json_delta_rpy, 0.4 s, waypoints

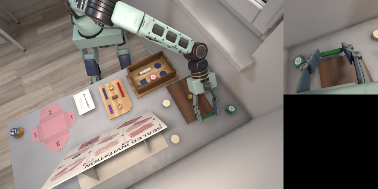R 581 521 63, 70 19 -69, 27 -96 0, 69. Base. Camera 745 278 748, -39 -5 -92, 10 99 -9

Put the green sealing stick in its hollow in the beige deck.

{"arm": {"position": {"x": -74.4, "y": -134.3, "z": 22.9}, "rotation": {"roll": -0.3, "pitch": -1.5, "yaw": -26.6}, "grip": 0.44}, "base": {"forward": -0.1, "left": -0.2, "turn_left": 0.0}}
